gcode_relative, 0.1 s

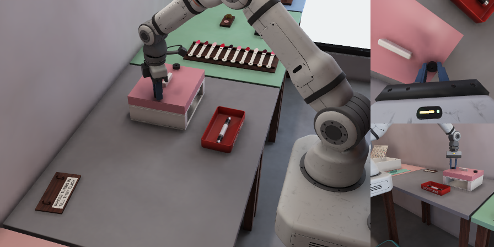R 631 -205 122, -1 0 -100, -59 81 1, 25. Base. Camera 119 924 992, 27 -73 -63, -94 -33 -2

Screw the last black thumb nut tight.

G91 G1 X0.4 Y-0.3 Z-0.1 A0.0 B0.0 C-12.0 S0.0
